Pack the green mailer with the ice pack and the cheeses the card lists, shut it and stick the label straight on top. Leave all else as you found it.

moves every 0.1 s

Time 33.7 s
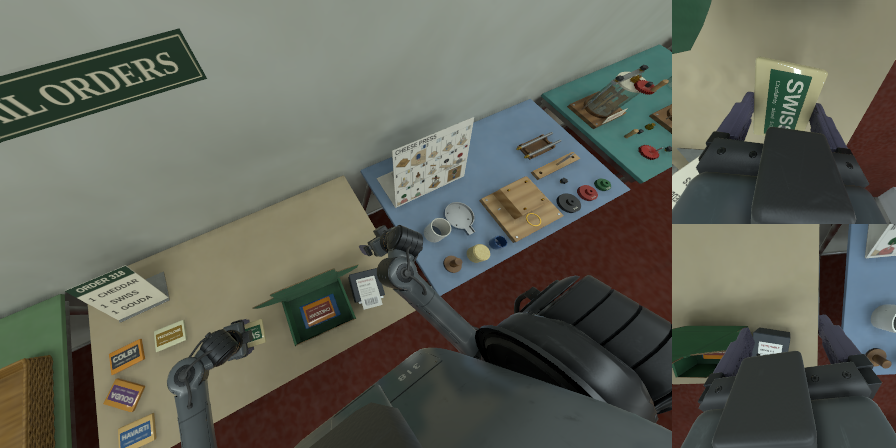C569 R533685307483594530584499554094e588648225 L426721230497600504530505405079e449646152 E468569

L558486500501499500500
L558486504500498500500
L557487507
L557489513500499499500
L556491515500499499500
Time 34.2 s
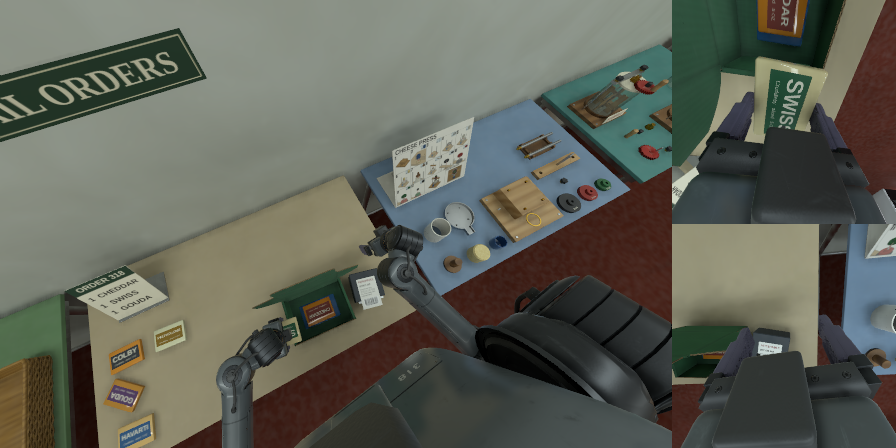C569 R533685307483594530584499554094e589648225 L459713233497600504532505406079e459647149 E468569

L555495520500498499500
L552500523499498499500
L543509524498498499500
L532516523498498498500
L516519517498498498500
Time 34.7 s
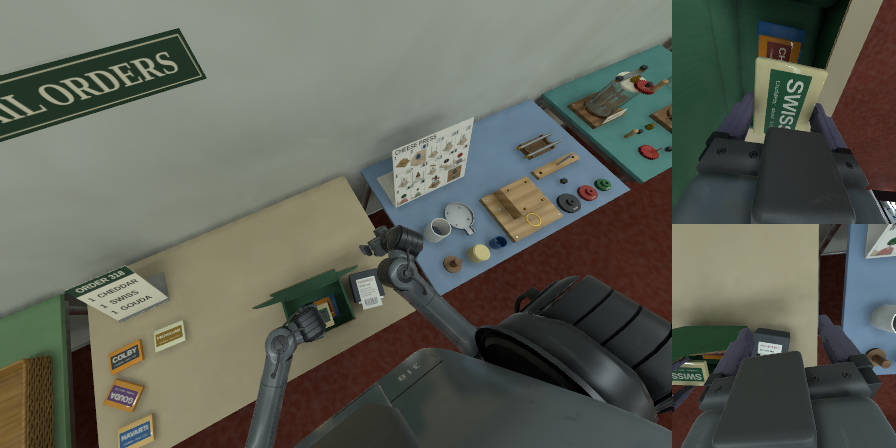C569 R533685307483594530584498554094e589648225 L484716245498600502536502407079e458651164 E468569

L505517509498498499500
L500509503
hold
hold
L499508502500500499500
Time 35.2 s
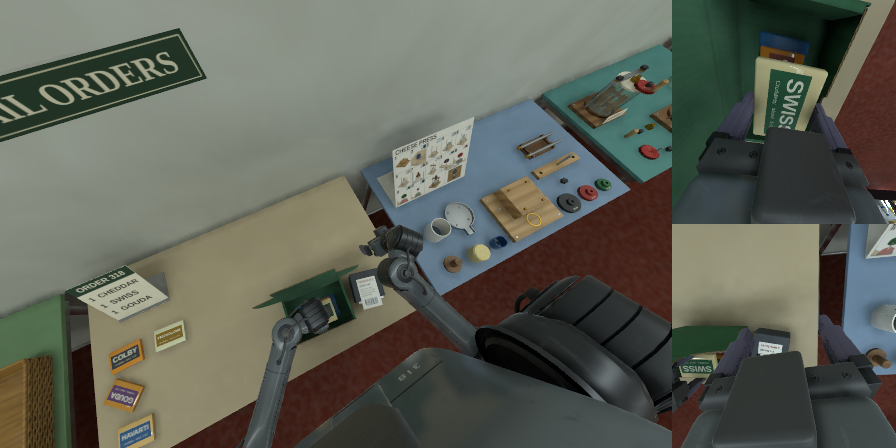C569 R533685307483594530584499554094e589648225 L486720248499600500538500407079e457651168 E468569

L499518504
L498528505500500499500
L498533505
L497530504
L498523504
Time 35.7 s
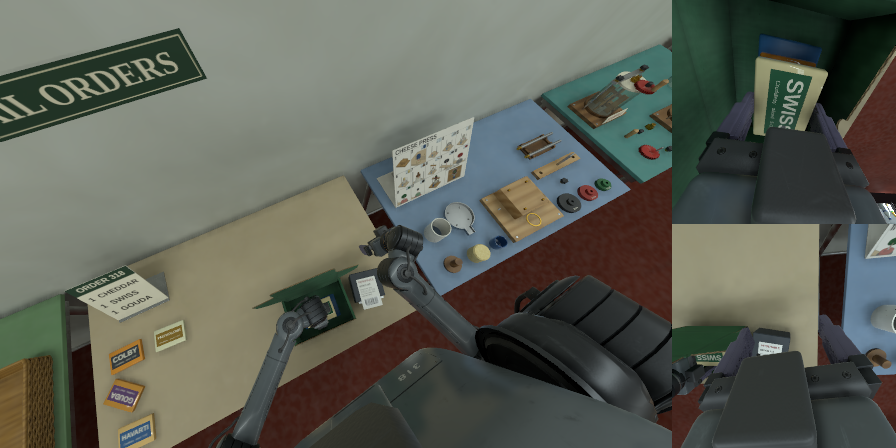C569 R533685307483594530584499554094e589648225 L485735250501600500538499407079e448650176 E468569

L499516502
L500512500500500500514
L500507500
hold
hold
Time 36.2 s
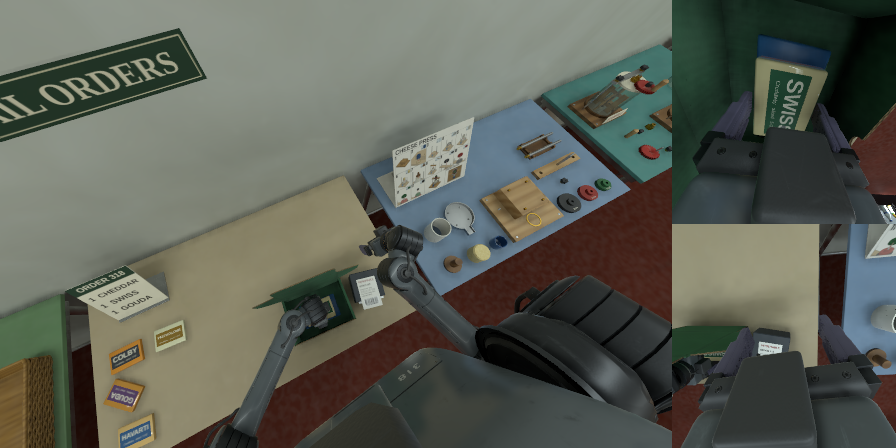C569 R533685307483594530584499554094e589648225 L484741251501600500538500407093e447650180 E468569

hold
hold
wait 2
R505496501499500499500 L501490499
R510492503497500498500 L502479497
R517487505496500498500 L504466496
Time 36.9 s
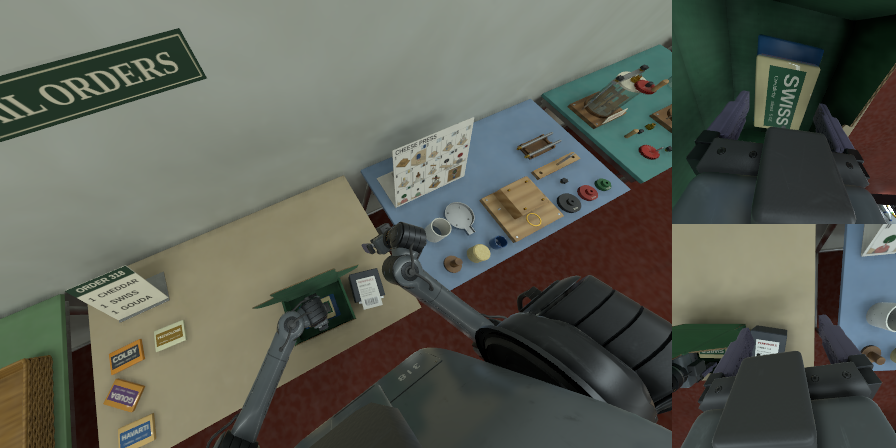C569 R537683308485595527584498554094e596647232 L485734250501600500538500407093e448650177 E468569

R518484504496500498500 L501456494
R514487503496500498500 L494459490501497500500
R510491503497500498500 L486468487501493501500
R504495501 L470477481501488502500
L458484477503483502500
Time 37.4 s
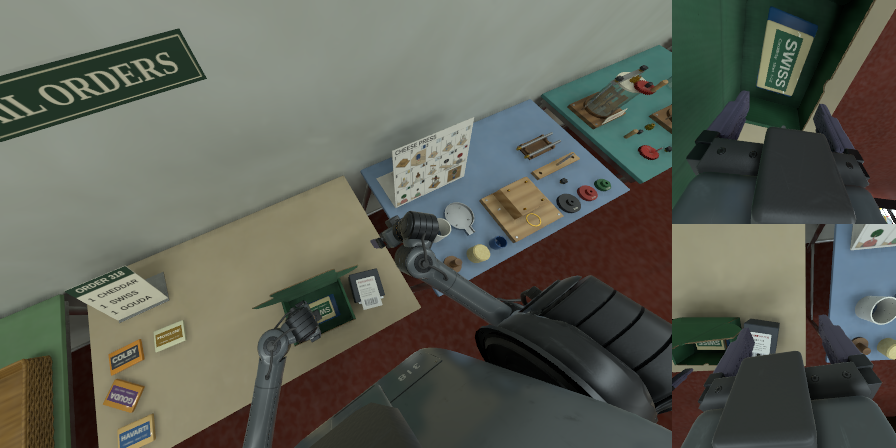C569 R542677309487597523584499554094e606643242 L476716242500600503551503414093e458650161 E468569

L449488475503480503500
L445490475503479503500
L444492477504479502500
L442494478504478501500
L441495479503478501500
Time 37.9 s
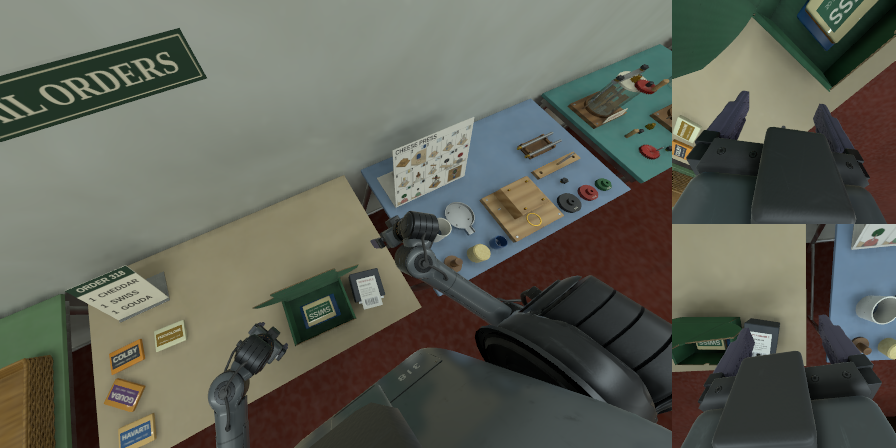C569 R542677309487597522584499554094e606643242 L445711229494599508581510442093e462644142 E468569

L442496480503478502500
L441497481503478502500
L439497481503478501500
L440498482504477501500
L440498482503477501500
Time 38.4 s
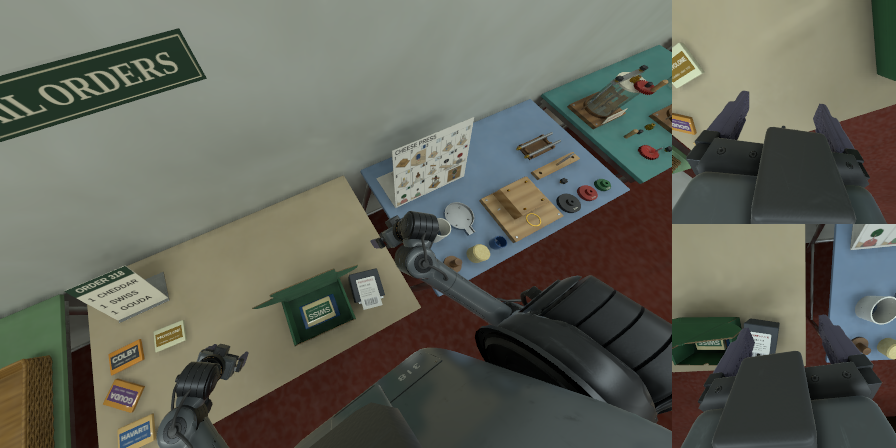C569 R542677309487597523584499554094e606643242 L411710217488599511597514482093e476647150 E468569

L440496481503477501500
L441495483503476501500
L441494482503475500500
L440491481503475500500
L441489481503475501500
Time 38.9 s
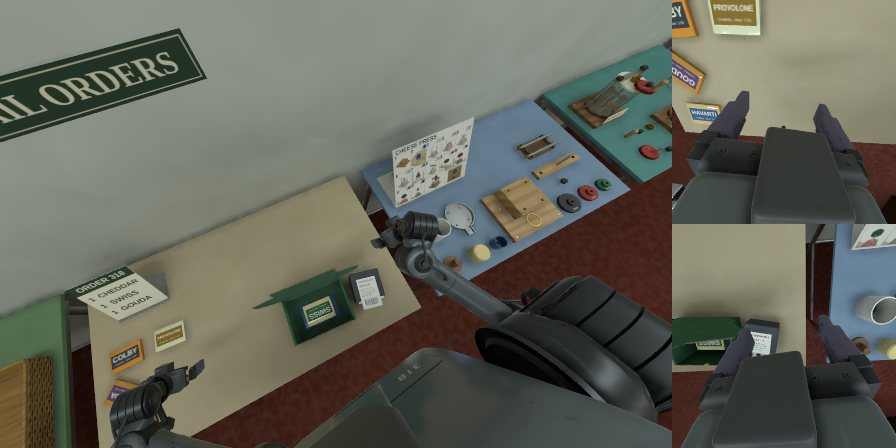C569 R542677309487597523584499554094e606643242 L379706206483598510595513529093e467652171 E468569

L441486479503473501500
L443482477504473501500
L445479478504473501500
L451477478503474501500
L459477479502476502500
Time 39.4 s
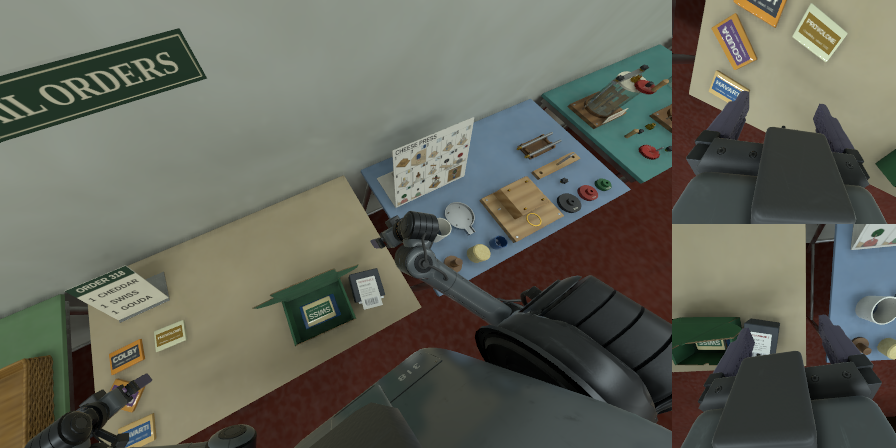C569 R542677309487597523584499554094e606643242 L349696193477597507568511573093e448650180 E468569

L471481484502482502500
L482487490501489501500
L492494496501495500500
hold
L500500501
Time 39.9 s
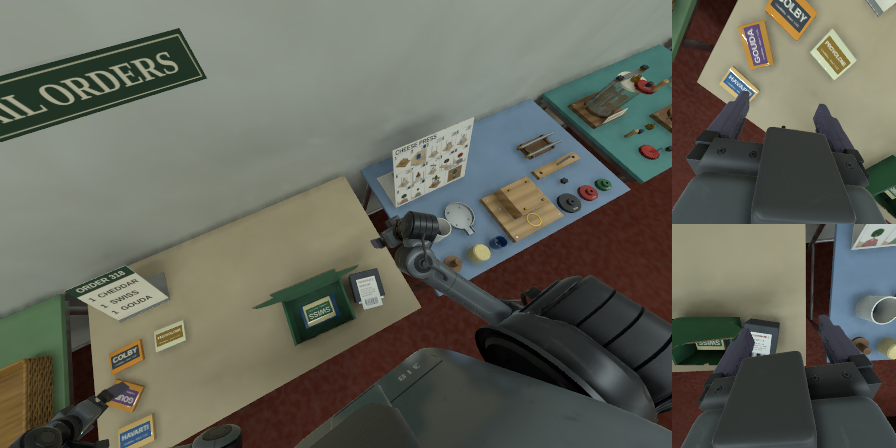C569 R542677309487597522584499554094e607643242 L343691189476597505556509582093e441649180 E468569

hold
L500500500
R500503500e500503502 L500503500e500503498
R500509500e500509502 L500509500e499509498
R500516500e500516501 L500516500e500516499
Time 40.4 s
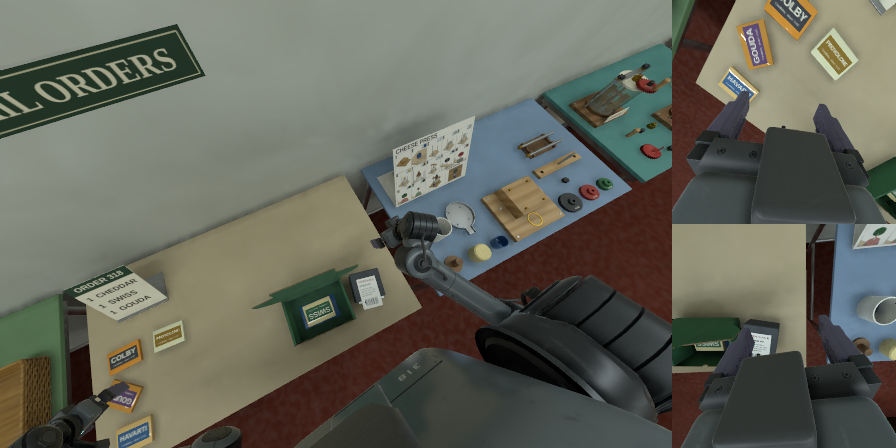C569 R542679309487597522584499554094e606644242 L343693189475597505556510582093e441649179 E468569

R500521500e498521498 L500521500e501520498
R500525500e494523494 L501525500e501521495
R500524500e496522496 L500523500e500520496
R500520500e500520500 L499520500e500520499
R501518501e501519501 L500519501500500500500e501520501
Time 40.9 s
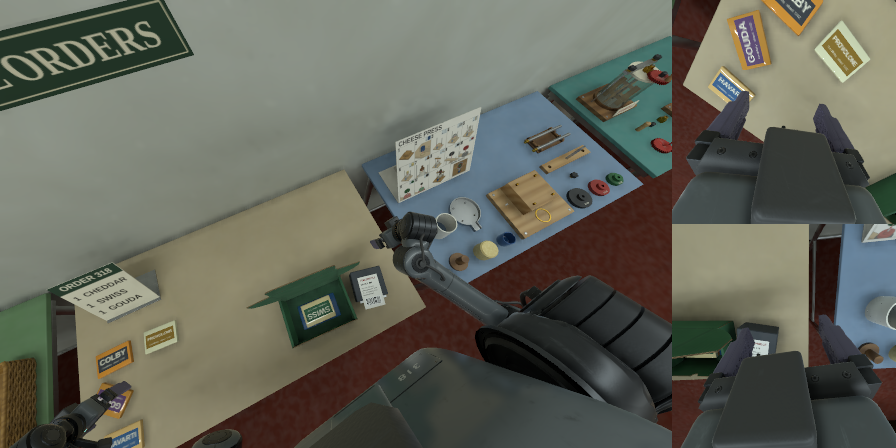C569 R542679307487597523585499553094e604643238 L341693189475597505557510582093e439647177 E468569

R500519500e500520500 L501519500e501520500
R500520499e500520500 L500520500e500520499
R500520499e500520501 L499520500e500520500
R500519500e501519501 L500519500e500520501
R500519501e500520501 L501519500e500520500
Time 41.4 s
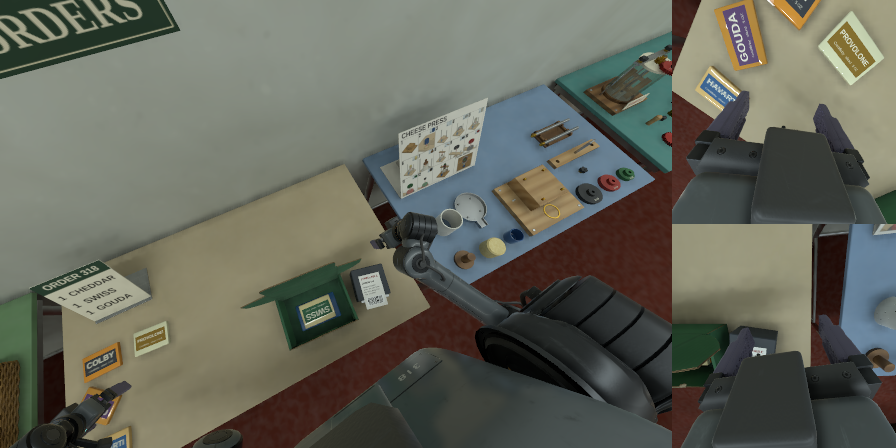C569 R543680307487597523584499554094e605644238 L343694188475597505556510582093e441648176 E468569

R500519500e500520501 L500519500e500520500
R500520500e500520500 L500520500e500520500
R500519500e501520501 L500519500e500520501
R500515500e504518505 L500515500e500520504
R500509500e506513507 L500509500e499516505
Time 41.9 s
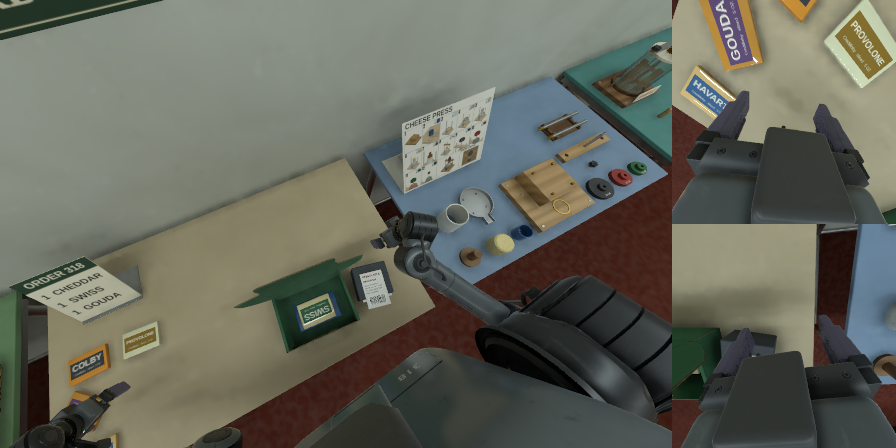C568 R541676309487597522584499554094e604641241 L341690190475597505556510582093e439646179 E468569

Le499507502
R500501500
hold
hold
L500501500
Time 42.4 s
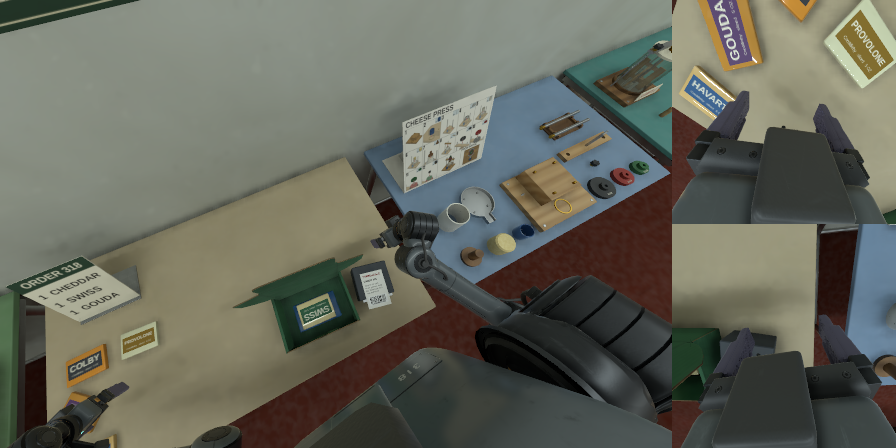C568 R541674309487597523584499554094e605641242 L341688190475597505556510582093e439646180 E468569

E503500
E516499
E539497
E568496
E597494
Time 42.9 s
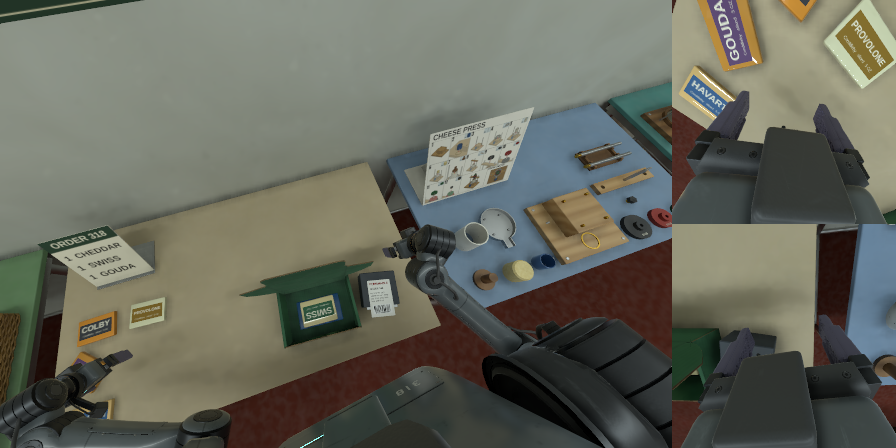C568 R551677302490597524591499542094e605644227 L337691211476597508567510574093e432649188 E479568

E622492
E642491
E655490
E662490
E662490
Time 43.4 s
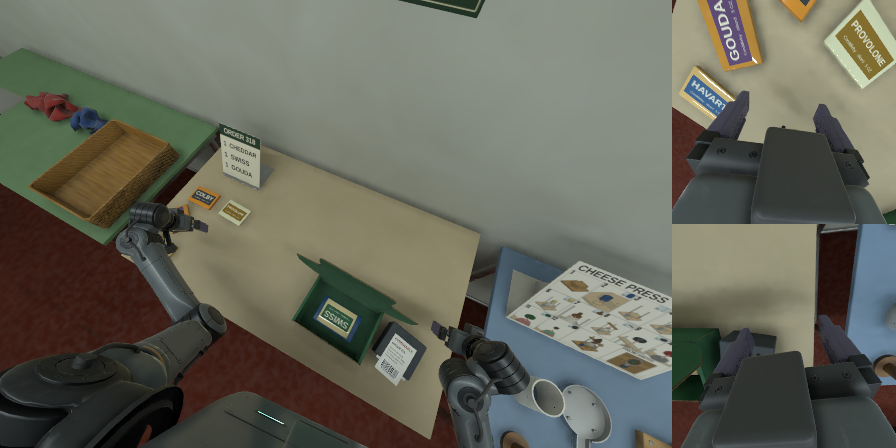C565 R583677244510597524594499465094e569643153 L367691331489597523599510505093e418648247 E526565

E654490
E639491
E619492
E594494
E564496
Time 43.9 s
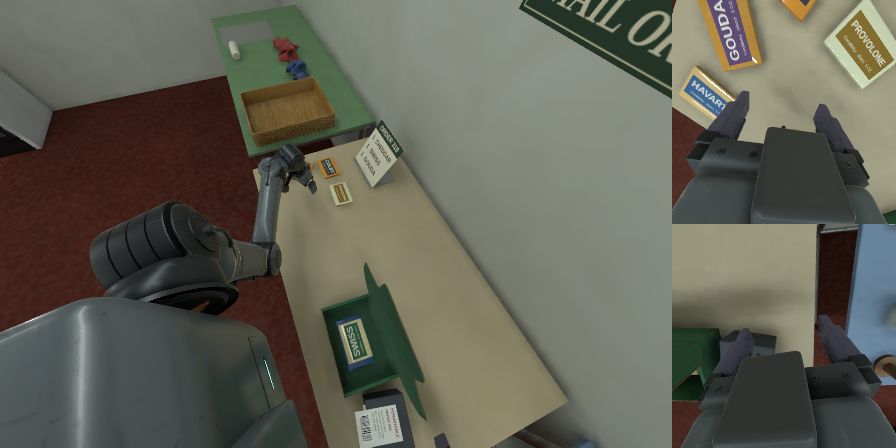C562 R570676189524597511546499411094e497642131 L470690399507597524577510437093e450648302 E565563

hold
hold
hold
hold
hold
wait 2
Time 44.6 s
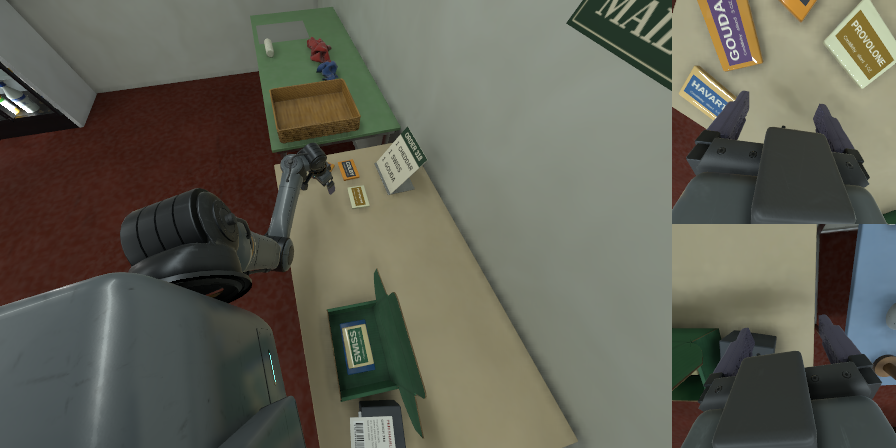C562 R562677179525597508535499406094e483643130 L487691400510597523569510428093e457649306 E570562

L499502508500498500500
L498505517500495499500
L497508529500491497500
L497511538500489496500
L496513546500487496500
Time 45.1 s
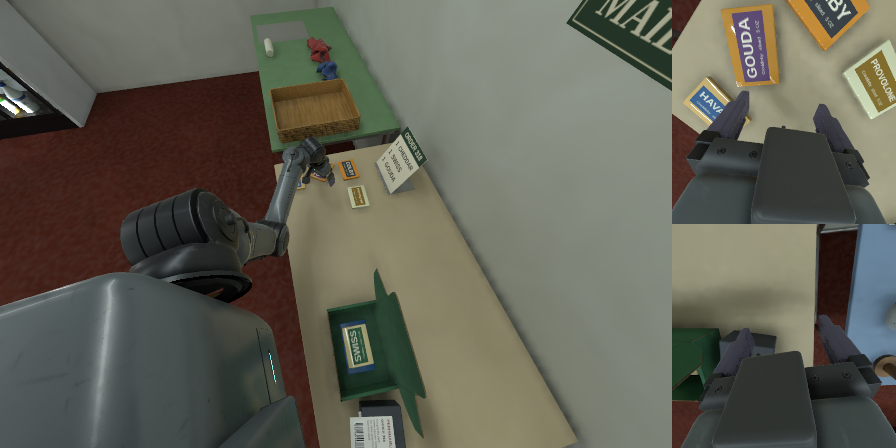C562 R562677179525597508535499406094e483643131 L485696414511596524579506439093e453645316 E570562

L495514550500485495500
L494513548501486495500
L495511541501488496500
L496508529500491498500
L498505519500494499500
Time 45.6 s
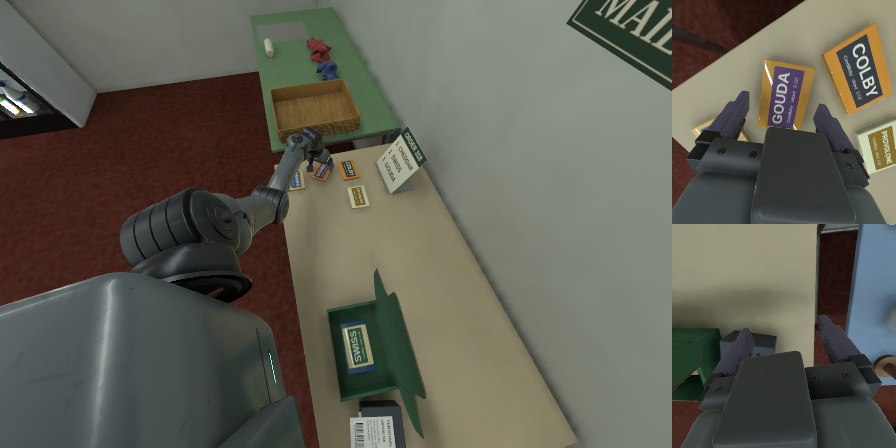C562 R562677179525597508535499406094e483643130 L483702436511596526591501458093e453633336 E570562

L499503509501497499500
hold
hold
hold
L503504497
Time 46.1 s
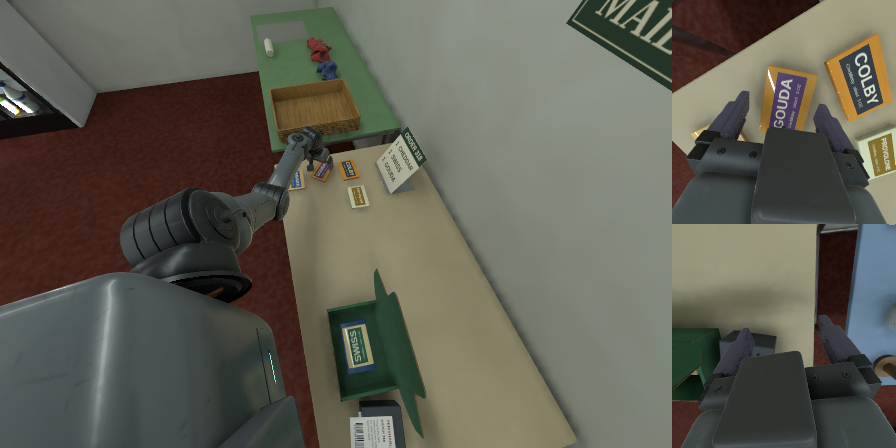C562 R562677179525597508535499406094e483643130 L483702437512596527591500460093e453631338 E570562

L504510493500501499500
L503514493
L501515497500501500500
L500512500
L500509501
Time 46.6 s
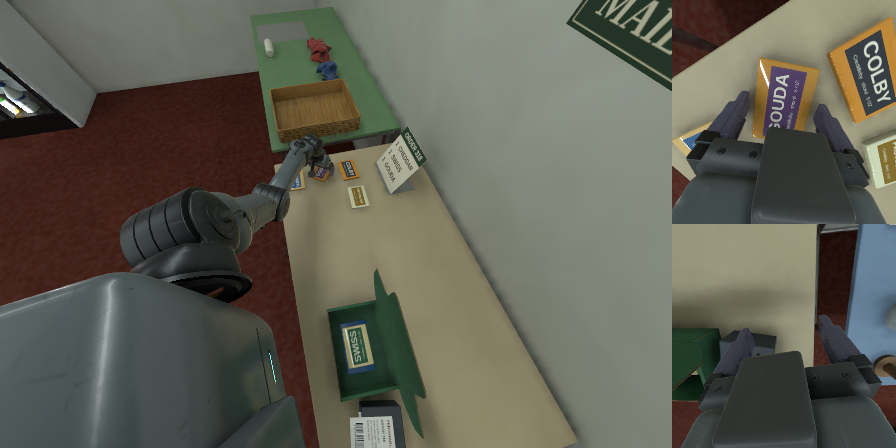C562 R562677179525597508535499406094e483643130 L484710435513595527591500458093e454632337 E570562

L500506500
hold
hold
L500500500500500500497
hold
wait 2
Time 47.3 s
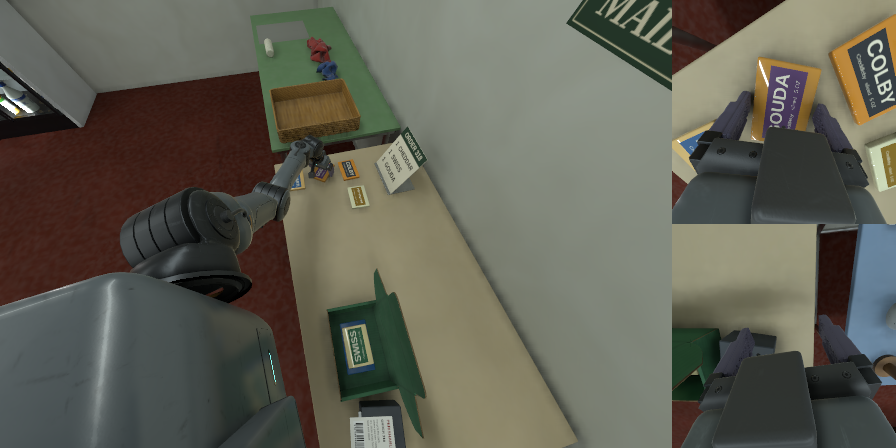C562 R562677179525597508535499406094e483643130 L484711435513595527591500458090e454631338 E570562

L500500500500500500497
hold
L500500500500500500497
hold
L500500500500500500497
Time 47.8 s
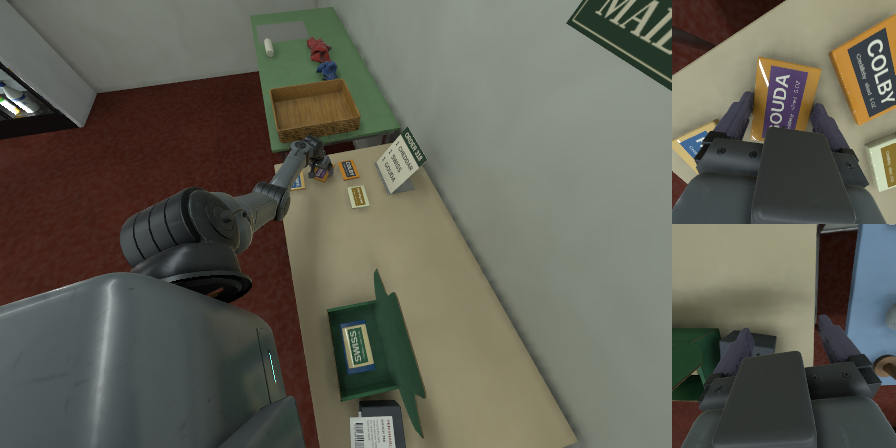C562 R562677179525597508535499406094e483643130 L484711435513595527591500458084e454631338 E570562

hold
L500500500500500500497
hold
L500500500500500500497
hold
L500499500
L500493500
L499485500
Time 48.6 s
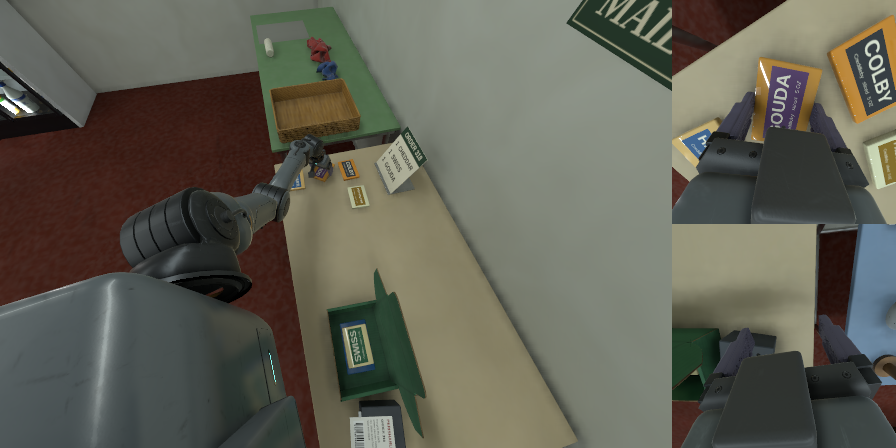C562 R562677179525597508535499406094e483643130 L484709435513595527591500458079e454632337 E570562

L499477500
L500472500
L500475501
L500483501
L500492500
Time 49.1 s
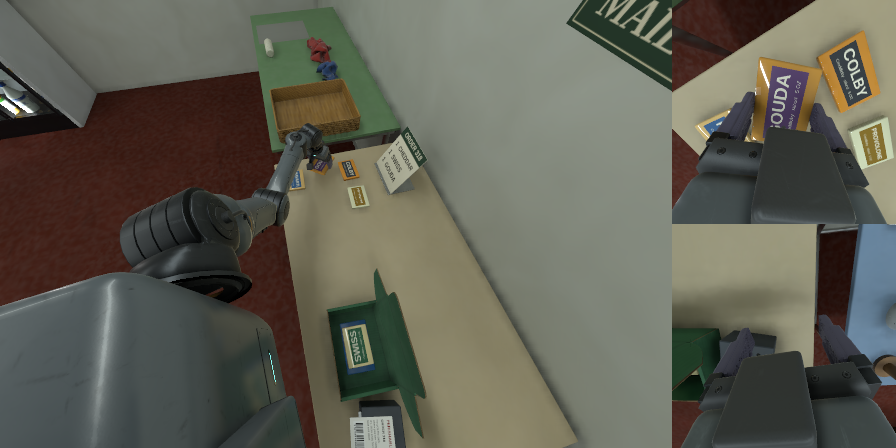C562 R562677179525597508535499406094e483643130 L483697435513595527591500458079e453634335 E570562

L500497500
hold
hold
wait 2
R500497500 L500497500
R500492500e501493500 L500492500e501492500
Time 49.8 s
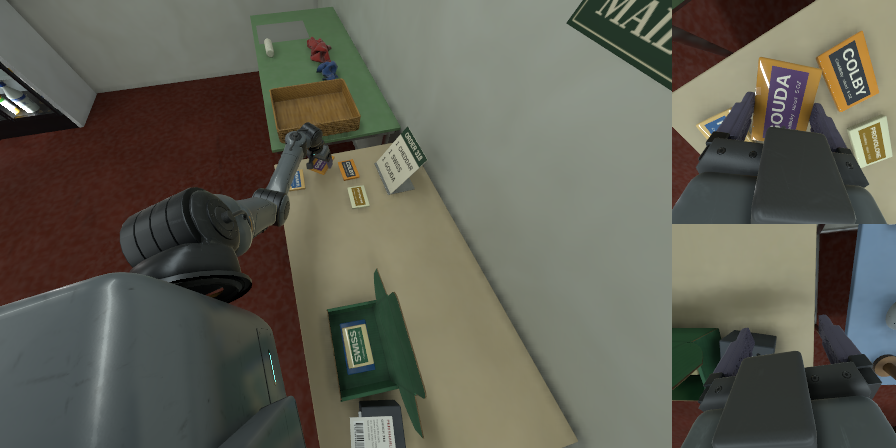C562 R562677179525597508535499406094e483643130 L483696435513595527591500458079e453634335 E570562

R500487500e499486502 L501487500e501485500
R500483501e499482503 L501482501e500481501
R500480501e501480499 L500478501e500480500
R500475500e504478495 L499474500e500480500
R500475500e503478496 L500476499e501481499
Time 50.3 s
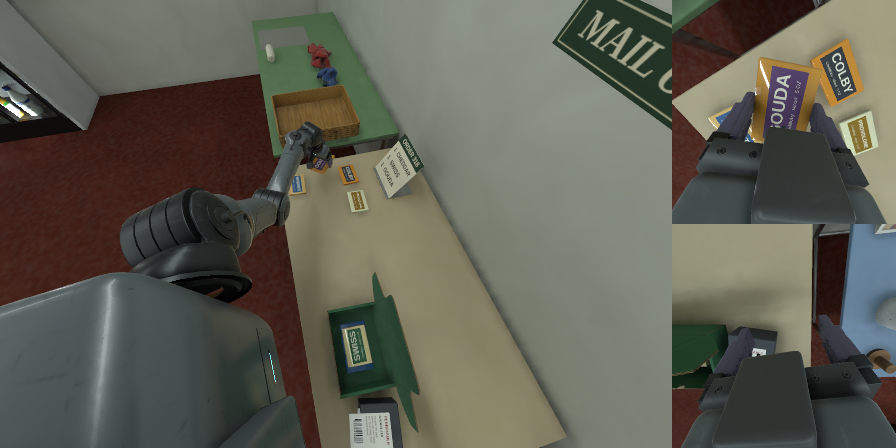C562 R564675178525597508535499406094e486642128 L486695434513595527591500458079e456633334 E570562

R500479500e501480500 L500479500e501480500
R500481500e500481501 L500480500e500479501
R500480501e500480501 L500479501e500480501
R500479500e501480500 L500479500e500480500
R500481500e500480501 L500481500e500480500
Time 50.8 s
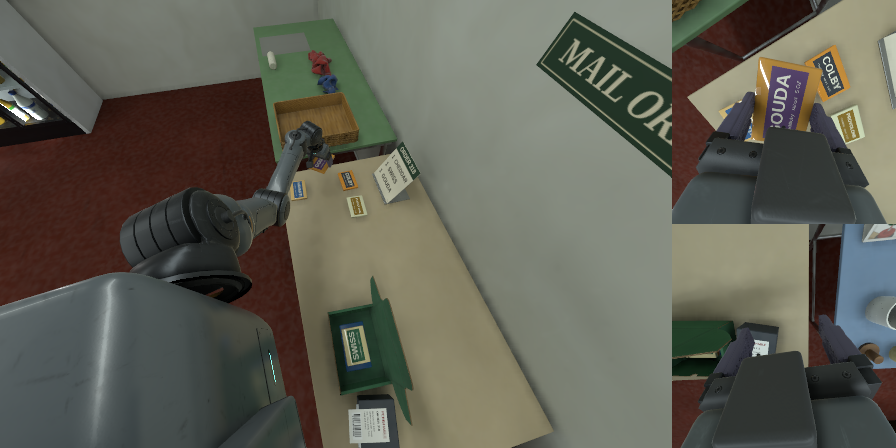C562 R559677177525597507533499406094e480644128 L487697434513595527590500456079e455636335 E570562

R500481500e500480501 L500481500e500480500
R500479501e500480500 L500479500e500480500
R500478500e501480500 L500478500e500480500
R500481500e499481501 L500481500e500480500
R500482500e499481502 L500481500e500480500
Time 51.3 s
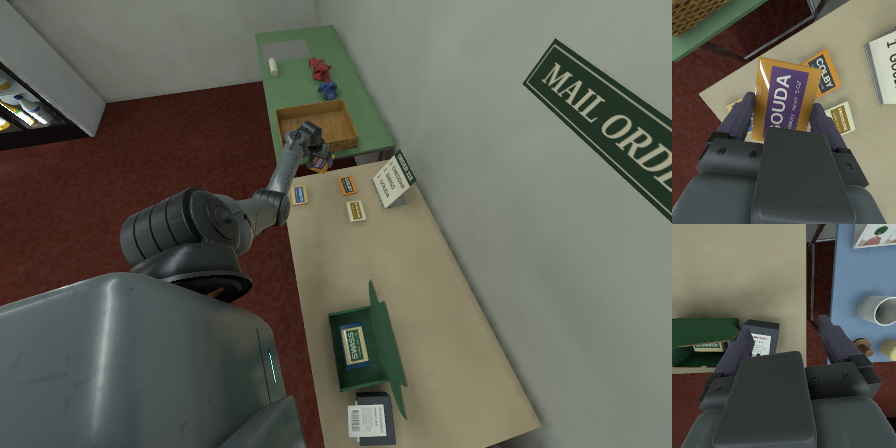C563 R556679176525597508534499406094e478646126 L480699432513595527590500457079e449638332 E570562

R500480500e501480500 L500479501e500480500
R500480500e501480500 L500479500e500480500
R500481500e500480501 L500480500e500480500
R500481500e499480501 L499480500e500480500
R500479501e500480500 L500479500e500480500
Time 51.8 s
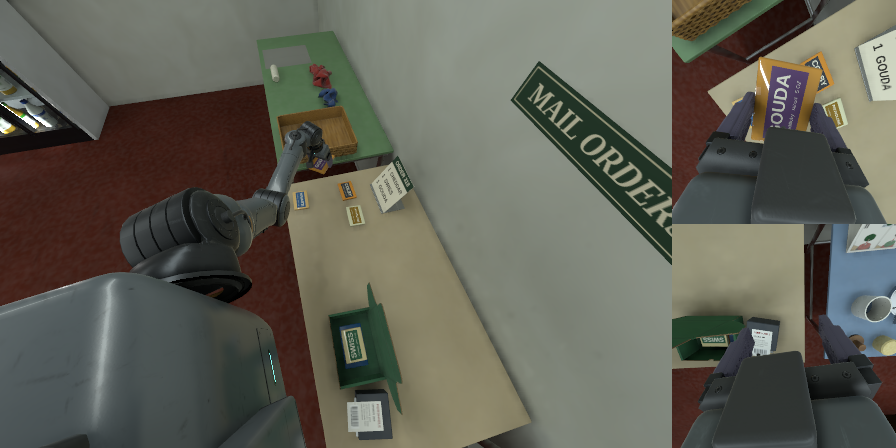C562 R562676180525597508535499406094e484643129 L483696435513595527591500458079e453634335 E570562

R500480500e500481501 L500480500e500480500
R500485500e497482505 L500484500e500480501
R500490500e496486507 L500490501e500483501
Re498493504 L500495501e500491501
R500499500
